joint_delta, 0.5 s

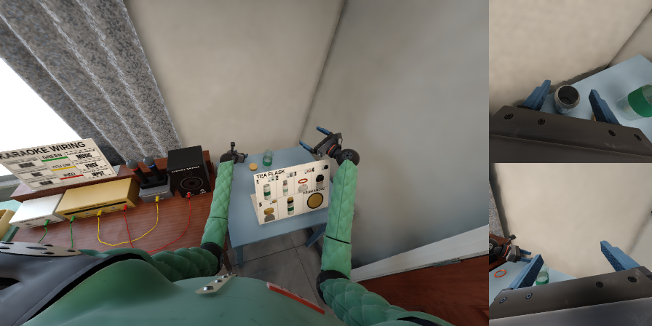R joints 14 4 7 104 68 -58 105, 848 -200 1113, 72 69 -7, 66 -66 35, 110. L joints 14 -8 7 84 18 -43 148, 914 182 848, 83 -21 -52, -25 -97 0, 74. Torso joints 900. Base. Camera 139 13 1656, 65 12 -75, 18 -98 0

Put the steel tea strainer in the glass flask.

R500500500501500500501500 L505506495477503513503462 B500500500
